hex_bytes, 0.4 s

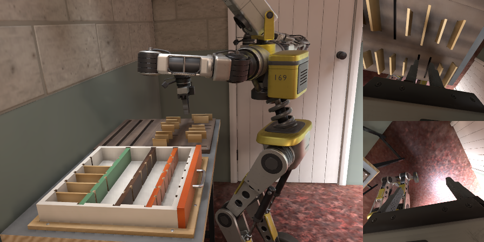R 354 245 1717, 0 100 0, 58 0 82, 110. L 1 377 1354, 5 100 -1, 17 1 99, 26. Base. Camera 455, -2 30 95, 100 6 0

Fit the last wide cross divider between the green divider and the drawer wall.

8008008008008008000005FEC1B8A38018657FDC3B800800800
